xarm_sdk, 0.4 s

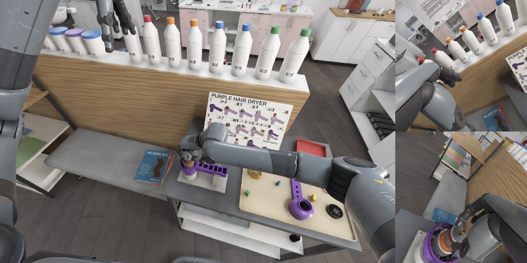R 520 89 1012, 3 3 -100, 37 93 4, 15, tips 16 24 123, 25 67 125, 6 45 64, -14 42 56. L 562 251 1470, 0 0 -100, -100 0 0, 96, tips 17 13 122, 29 -106 123, 6 -107 125, -18 -107 121. Base. Camera 129 8 1624, 66 7 -75, 10 -99 0
right.set_servo_cartesian([519.9, 89.2, 1011.8, 177.8, 0.8, 158.2])
right.set_gripper_position(136)
right.move_thumb(15.9, 24.4, 123.1)
right.move_index(25.4, 67.4, 124.7)
right.move_middle(5.6, 45.1, 63.8)
right.move_ring(-13.5, 42.4, 56.3)
left.set_servo_cartesian([562.4, 250.7, 1470.4, 180.0, 0.0, -90.0])
left.set_gripper_position(850)
left.move_thumb(16.8, 12.6, 122.0)
left.move_index(29.1, -106.0, 123.5)
left.move_middle(5.6, -106.9, 124.6)
left.move_ring(-18.0, -107.0, 121.0)
base.move(0.0, 0.0, 0.0)

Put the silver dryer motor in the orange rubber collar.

right.set_servo_cartesian([519.6, 88.9, 997.5, 177.8, 0.9, 158.1])
right.set_gripper_position(157)
right.move_thumb(16.0, 22.5, 123.4)
right.move_index(25.4, 68.4, 124.7)
right.move_middle(5.6, 45.2, 63.8)
right.move_ring(-13.4, 42.3, 56.6)
left.set_servo_cartesian([561.8, 250.7, 1471.0, 180.0, 0.0, -90.0])
